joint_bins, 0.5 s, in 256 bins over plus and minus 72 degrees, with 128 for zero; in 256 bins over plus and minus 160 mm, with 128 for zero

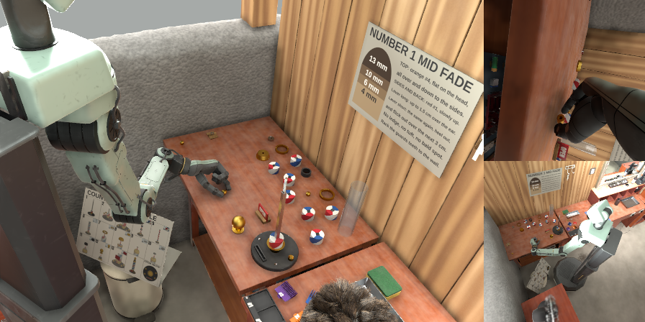R joints -26 15 65 -68 -77 25, 609 4 775, -8 -86 -50, 100 -10 0, 13, tips 20 33 149, 20 79 150, 8 50 86, -13 48 78. Torso joints 672. Base. Camera -323 -575 1836, 68 37 -64, 51 -86 5

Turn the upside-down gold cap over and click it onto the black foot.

140 117 161 163 137 116 28 128 128 128 128 128 128 128 129 129 128 128 128 128 128 128 128
